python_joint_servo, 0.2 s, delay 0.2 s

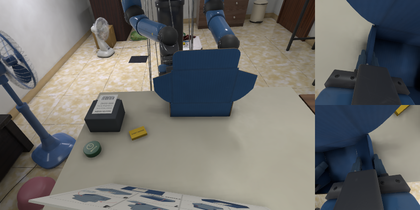R joints -31 6 88 -11 -69 37, 517 2 865, 45 7 -89, -5 -99 -10, 38. L joints 0 -2 89 2 -57 -3, 530 213 825, 51 -2 -86, -4 -100 0, 14. Torso joints 769. Base. Camera 1109 -7 1323, -75 -8 -65, -4 100 -8
right.servo_j([-0.541, 0.103, 1.543, -0.187, -1.213, 0.646])
right.gripper.move(0.038)
left.servo_j([0.007, -0.039, 1.560, 0.031, -0.991, -0.057])
left.gripper.move(0.014)
torso.move(0.769)
base.move(0.000, 0.000, 0.000)

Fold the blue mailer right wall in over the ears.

right.servo_j([-0.578, 0.098, 1.466, -0.319, -1.124, 0.707])
right.gripper.move(0.021)
left.servo_j([0.009, -0.039, 1.543, 0.043, -0.968, -0.068])
left.gripper.move(0.012)
base.move(0.000, 0.000, -0.001)
